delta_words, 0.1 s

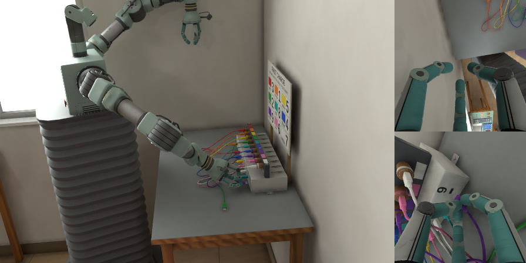R 118 864 1465, 79 61 5, -61 79 -2, 5, tips 0 -5 141, 14 1 145, -13 2 145. L -46 375 2043, 0 100 0, 37 0 -93, 30, tips 0 23 147, 20 -11 147, -20 -11 147. Camera 902, -3 39 92, 100 7 0

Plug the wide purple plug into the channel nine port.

R right 8 up 1 away 1 tipaway 1 tipright 1 close 5t500501499i484497492m515497493 L right 0 open 1t500500500i501500500m500500500
